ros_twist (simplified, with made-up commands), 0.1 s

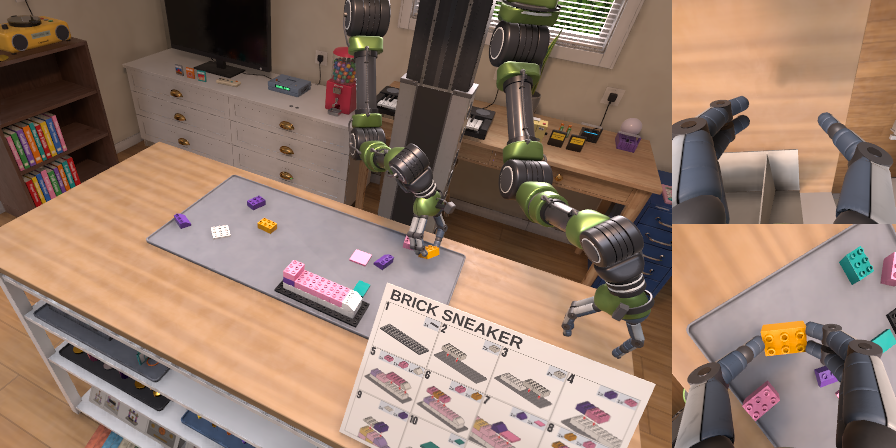R 473 185 938, 35 30 -89, 86 -48 18, 41, tips 0 -29 144, 12 30 146, -12 30 146. L 625 570 978, 0 -2 -100, 17 99 -2, 76, tips 0 47 146, 12 -46 147, -12 -46 147. Base. Camera 1371 286 1662, -73 -30 -61, -43 90 8

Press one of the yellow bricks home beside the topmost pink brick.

right_twist: {linear: {x: 0.158, y: -0.067, z: 0.048}, angular: {x: -0.29, y: -1.29, z: 1.09}}
right_gripper: {position: 0.027}
right_thumb: {thumb_x: 0.000, thumb_y: 0.000, thumb_z: 0.000}
right_index: {index_x: 0.000, index_y: 0.000, index_z: 0.000}
right_middle: {middle_x: 0.000, middle_y: 0.000, middle_z: 0.000}
left_twist: {linear: {x: 0.000, y: 0.000, z: 0.000}, angular: {x: 0.00, y: 0.00, z: 0.00}}
left_gripper: {position: 0.077}
left_thumb: {thumb_x: 0.000, thumb_y: 0.000, thumb_z: 0.000}
left_index: {index_x: 0.000, index_y: 0.000, index_z: 0.000}
left_middle: {middle_x: 0.000, middle_y: 0.000, middle_z: 0.000}
cmd_vel: {linear: {x: 0.000, y: 0.000}, angular: {z: 0.00}}
